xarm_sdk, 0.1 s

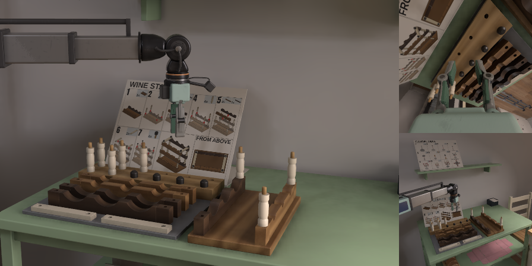R 741 330 974, 1 0 -100, 61 -80 1, 40. Camera 1332 -1122 1336, -33 92 -23, 94 34 1
arm.set_servo_cartesian([741.4, 330.3, 973.7, 179.6, -0.1, 37.3])
arm.set_gripper_position(350)

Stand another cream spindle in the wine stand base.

arm.set_servo_cartesian([673.0, 332.6, 970.7, 180.1, -0.2, 35.5])
